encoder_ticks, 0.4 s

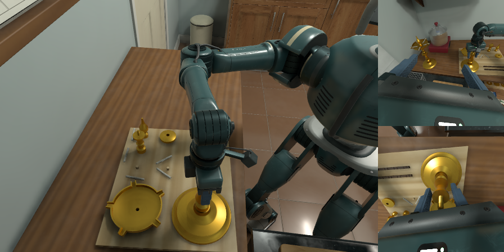R joints 94 25 -83 84 -87 100 -89, 507 -101 137, -1 -1 -100, 53 85 -1, 47. L joints 80 63 -16 131 -92 87 13, 385 218 419, 82 -44 -37, -56 -74 -37, 110. Torso joints 319. Base. Camera 740 126 667, -45 -55 -70, -79 62 1
3115,2334,1108,2999,1053,3183,1034,47,2954,2770,1860,3542,996,3037,2196,110,319,0,0,2048

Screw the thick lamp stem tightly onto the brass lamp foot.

3109,2332,1117,2998,1046,3192,415,47,2954,2770,1860,3542,996,3037,2196,110,319,0,0,2048
